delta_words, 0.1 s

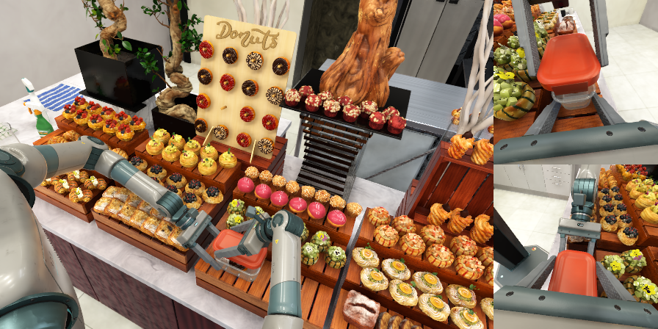R -25 846 632, -64 71 30, 43 0 90, 97. L -37 941 637, 71 61 -34, -43 0 -90, 76. Camera 1079, 3 64 77, 100 -5 0

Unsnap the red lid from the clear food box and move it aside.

R right 13 near 7 close 13 L right 0 tipaway 0 open 26
